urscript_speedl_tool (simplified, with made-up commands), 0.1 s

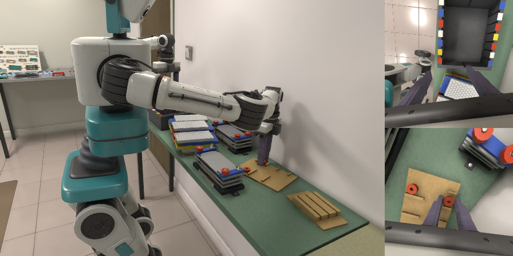R 285 478 872, 0 100 0, 63 0 78, 32. L -117 323 1229, 0 100 0, 77 0 64, 91. Base. Camera 500, 1 37 93, 100 -2 0

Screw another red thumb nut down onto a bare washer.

right: speedl(in_tool([0.000, 0.000, 0.000, 0.00, 0.00, 0.00]), a=5)
right: rq_move(218)
left: speedl(in_tool([0.000, 0.000, 0.000, 0.00, 0.00, 0.00]), a=5)
left: rq_move(74)
set_base([0.000, 0.000, 0.00])
